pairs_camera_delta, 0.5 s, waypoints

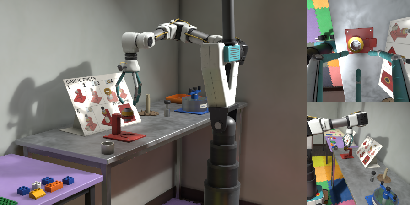R -109 -3 2162, -1 98 17, -41 -16 90, 68, tips 0 -42 199, 34 20 199, -35 19 199. Base. Camera 551, 1 -98 -18

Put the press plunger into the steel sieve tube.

position x=+82 y=-38 z=+192 rotation rx=+0.0 ry=+32.0 rz=+5.2 grip=+1 thumb thumb_x=+0 thumb_y=+1 thumb_z=+1 index index_x=+0 index_y=+0 index_z=+0 middle middle_x=+0 middle_y=+0 middle_z=+0 | base forward=+0 left=+0 turn_left=+0.0
